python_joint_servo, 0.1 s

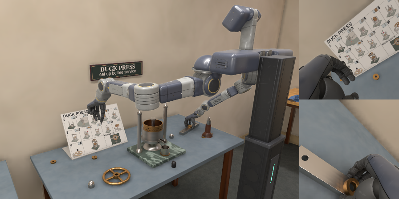R joints 48 63 -120 55 71 -15 15, 580 -297 19, 0 0 -100, 98 21 0, 30, tips 15 24 124, 19 69 125, 3 69 125, -12 69 122, -28 65 109. L joints 80 86 -92 75 87 -50 -1, 531 503 294, 0 1 -100, -100 -5 0, 23, tips 15 -28 124, 24 -66 125, 7 -66 125, -10 -40 66, -22 -39 59. Torso joints 656. Base. Camera -512 1008 740, 74 -61 -28, -63 -78 2
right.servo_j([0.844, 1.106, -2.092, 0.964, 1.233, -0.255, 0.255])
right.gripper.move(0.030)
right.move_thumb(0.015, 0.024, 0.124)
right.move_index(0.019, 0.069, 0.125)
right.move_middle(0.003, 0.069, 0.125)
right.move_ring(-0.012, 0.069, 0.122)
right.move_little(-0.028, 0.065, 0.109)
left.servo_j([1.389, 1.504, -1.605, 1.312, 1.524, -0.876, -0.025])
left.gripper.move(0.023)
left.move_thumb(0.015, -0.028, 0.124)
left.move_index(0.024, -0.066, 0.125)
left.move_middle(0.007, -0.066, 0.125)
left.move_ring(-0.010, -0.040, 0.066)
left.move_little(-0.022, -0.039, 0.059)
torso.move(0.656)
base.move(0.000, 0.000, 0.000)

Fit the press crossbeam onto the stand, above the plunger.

right.servo_j([0.855, 1.137, -2.104, 1.005, 1.187, -0.267, 0.328])
right.gripper.move(0.015)
right.move_thumb(0.020, 0.068, 0.104)
right.move_index(0.020, 0.043, 0.116)
right.move_middle(0.004, 0.054, 0.120)
right.move_ring(-0.012, 0.061, 0.120)
left.servo_j([1.392, 1.504, -1.605, 1.314, 1.524, -0.875, -0.026])
left.move_thumb(0.015, -0.027, 0.124)
left.move_ring(-0.010, -0.040, 0.065)
left.move_little(-0.021, -0.039, 0.059)
